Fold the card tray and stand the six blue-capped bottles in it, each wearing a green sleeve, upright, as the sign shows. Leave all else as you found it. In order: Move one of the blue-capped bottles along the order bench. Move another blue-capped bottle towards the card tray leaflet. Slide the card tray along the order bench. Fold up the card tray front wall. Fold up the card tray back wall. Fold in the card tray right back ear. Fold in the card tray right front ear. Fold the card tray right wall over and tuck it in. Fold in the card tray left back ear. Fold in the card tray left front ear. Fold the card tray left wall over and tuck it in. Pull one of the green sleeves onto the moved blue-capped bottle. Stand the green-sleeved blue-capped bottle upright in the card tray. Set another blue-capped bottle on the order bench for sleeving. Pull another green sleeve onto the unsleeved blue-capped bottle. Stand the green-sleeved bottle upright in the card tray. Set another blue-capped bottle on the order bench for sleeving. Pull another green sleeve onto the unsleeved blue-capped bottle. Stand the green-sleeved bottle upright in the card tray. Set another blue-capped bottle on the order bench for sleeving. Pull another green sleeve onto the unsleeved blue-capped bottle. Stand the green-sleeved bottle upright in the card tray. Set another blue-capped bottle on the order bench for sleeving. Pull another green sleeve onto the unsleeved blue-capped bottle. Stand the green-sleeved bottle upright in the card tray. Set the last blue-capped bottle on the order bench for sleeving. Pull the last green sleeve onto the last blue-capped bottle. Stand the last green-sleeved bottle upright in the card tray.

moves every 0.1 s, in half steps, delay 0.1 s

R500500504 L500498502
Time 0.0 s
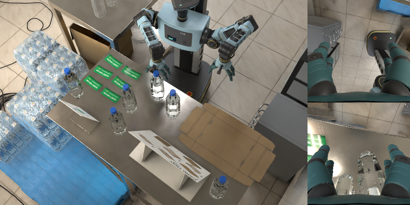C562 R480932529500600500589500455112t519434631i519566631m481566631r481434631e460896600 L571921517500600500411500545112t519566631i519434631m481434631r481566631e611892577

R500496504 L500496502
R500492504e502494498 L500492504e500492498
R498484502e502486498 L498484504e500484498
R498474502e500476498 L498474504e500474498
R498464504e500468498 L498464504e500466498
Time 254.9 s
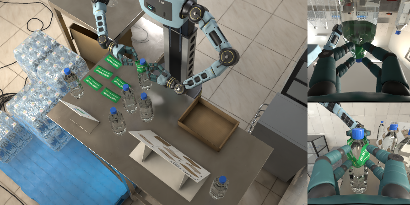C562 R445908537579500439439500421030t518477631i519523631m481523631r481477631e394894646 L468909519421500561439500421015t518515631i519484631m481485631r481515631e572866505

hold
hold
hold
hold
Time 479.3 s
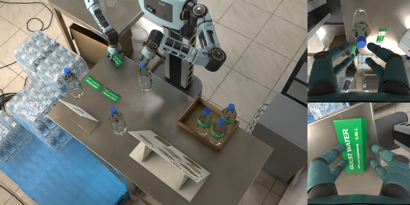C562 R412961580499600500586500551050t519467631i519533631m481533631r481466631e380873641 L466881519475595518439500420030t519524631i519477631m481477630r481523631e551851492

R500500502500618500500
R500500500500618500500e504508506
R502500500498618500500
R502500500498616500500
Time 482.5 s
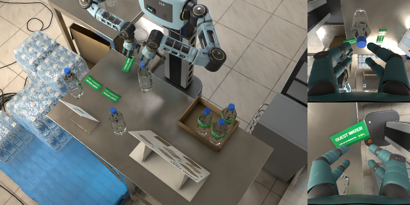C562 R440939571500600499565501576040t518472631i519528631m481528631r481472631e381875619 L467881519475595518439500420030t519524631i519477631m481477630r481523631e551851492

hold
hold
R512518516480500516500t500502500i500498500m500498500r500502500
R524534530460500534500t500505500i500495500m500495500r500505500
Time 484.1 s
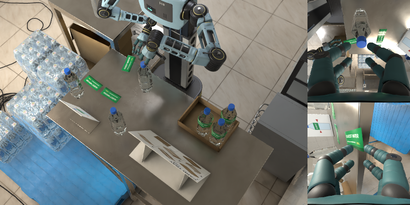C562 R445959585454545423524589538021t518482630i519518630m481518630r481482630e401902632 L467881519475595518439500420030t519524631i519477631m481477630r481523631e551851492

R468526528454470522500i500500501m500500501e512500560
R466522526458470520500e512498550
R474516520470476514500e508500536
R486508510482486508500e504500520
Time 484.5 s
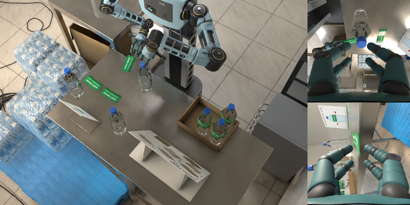C562 R441962588462517409507599515022t518481631i519519631m481519631r481481631e404903641 L467881519475595518439500420030t519524631i519477631m481477630r481523631e551851492

R490504494e502498514
R490500478e500496514
R488500468e500496514
R488500464t500506500i500494500m500494500r500506500
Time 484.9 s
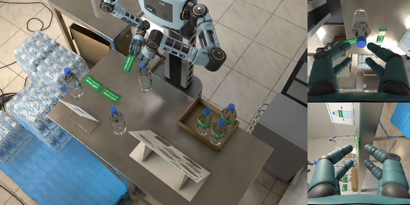C562 R438963588467509406503600508022t518481631i519519631m481519631r481481631e404903644 L466881519475595518439500420030t519524631i519477631m481477630r481523631e551851492

R490500474
Rt500506500i500494500m500494500r500506500
Rt500506500i500494500m500494500r500506500
Rt500506500i500494500m500494500r500506500
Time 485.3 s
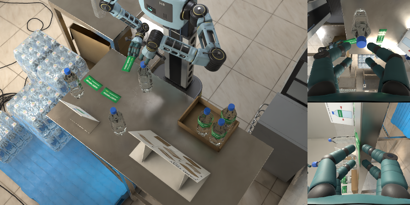C562 R436963583467509406503600508010t518487631i519513631m481513631r481487631e404903645 L466881519475595518439500420030t519524631i519477631m481477630r481523631e551851492

Rt500506500i500494500m500494500r500506500
Rt500506500i500494500m500494500r500506500
Rt500506500i500494500m500494500r500506500
Rt500507499i500493499m500493499r500506499
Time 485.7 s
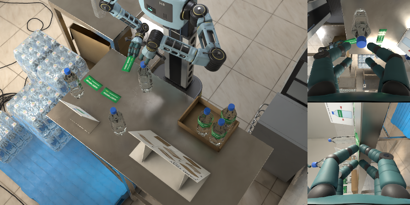C562 R436963583467509406503600508000t518493632i519508632m481508632r481492632e404903645 L467881519475595518439500420030t519524631i519477631m481477630r481523631e551851492

Rt500504499i500496499r500508499
Rt500507497i500491496m500492497r500508497
Ri500490496
Rt500507497m500491496r500508496
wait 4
R502498500502500500500 L502500502502500502500
R506490496510504498500 L504506498508500510500t500496500i500504500m500504500r500496500
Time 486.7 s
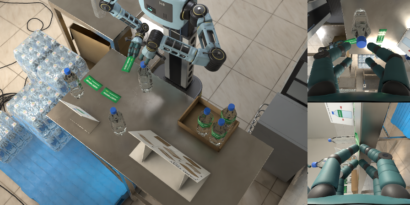C562 R436963583467509406503600508000t518494633i519509633m481507633r481492633e404903645 L467881519475595518439500420030t519524631i519477631m481477630r481523631e551851492

R510480494518508494500 L508512494518500522500
R514470490524512490500 L512516490524500530500t500496500i500504500r500496500
R516464486528516488500 L516518490528500536500t500496500i500504500m500503500r500496500
R516456476538520482500 L516518488528500536500t500496500i500504500m500503500r500496500
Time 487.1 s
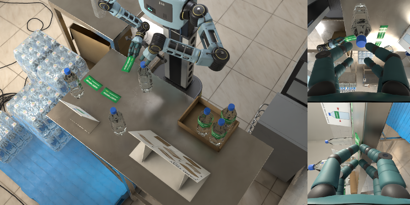C562 R437961582464517408506599515000t518494633i519509633m481507633r481492633e402901646 L467883518468591525439500421023t519520631i519481631m481481630r481519631e557853494

R516448466546526476500 L514520488528500538500t500496500i500504500m500503500r500496500
R516440458552530470500 L512520488530500538500t500496500i500504500m500503500r500496500
R514436456556530468500 L512520488530500538500t500496500i500504500m500503500r500496500
R506434454558524464500 L512520488530498536500t500496500i500504500m500503500r500496500
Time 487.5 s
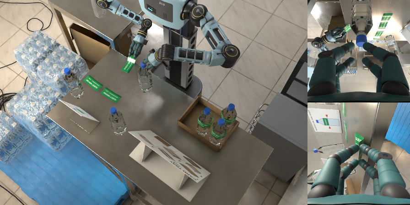C562 R439955578456541420520591536000t518494633i519509633m481507633r481492633e400899647 L469885517451578538439500421014t519515631i519485631m481484630r481515631e571856500

R494434452558518462500e478492462 L512520488528498536500t500496500i500504500m500498500r500496500
R486434452556512458500 L512520488528498536500t500496500i500504500r500496500
R482436452556510458500 L510520488528498538500t500496500i500504500r500496500
R480442456554506458500 L512520488528500538500t500496500i500504500r500496500
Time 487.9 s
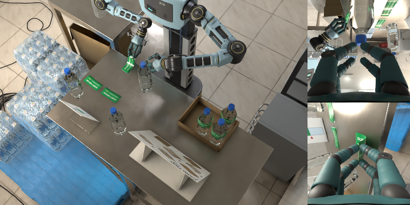C562 R439946571458571443541571557000t518494633i519509633m481507633r481492633e398898643 L470888515437561549439500421004t519510631i519489631m481484630r481510631e579855505

R478448460552504460500 L510520488526498536500t500496500i500504500r500496500
R474454462548502462500 L508514492520500526500t500498500i500502500r500498500
R472456464546500464500 Li500503499m500503500r500497499
R474458468542500466500 Lt500498499i500504499m500504500
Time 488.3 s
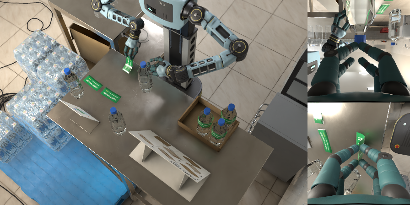C562 R436938564474591467555542572000t518494633i519509634m481507633r481492633e394896634 L472891513428541556439500421000t519506631i519492631m481483630r481506631e582856508

R476460472540500468500
R478460476538500468500e488480444
R480462478536500472500e482472446
R488470484526500478500e484474458 Li500504498
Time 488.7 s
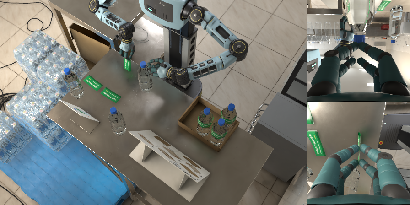C562 R432932560491599489560515579000t518494633i519509634m481507633r481492633e392893626 L472891513427537557439500421000t519506631i519493631m481486630r481504630e582856508

hold
R498492498 Lr500499500
hold
hold
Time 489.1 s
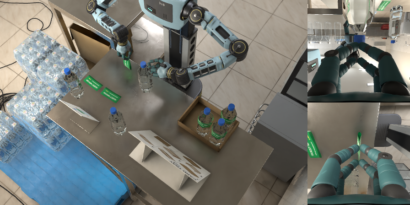C562 R431929558500600500561500580000t518494633i519509634m481507633r481492633e390890621 L472892513427537557439500421000t519506631i519493631m481487630r481504630e582856508

hold
hold
hold
R498500504
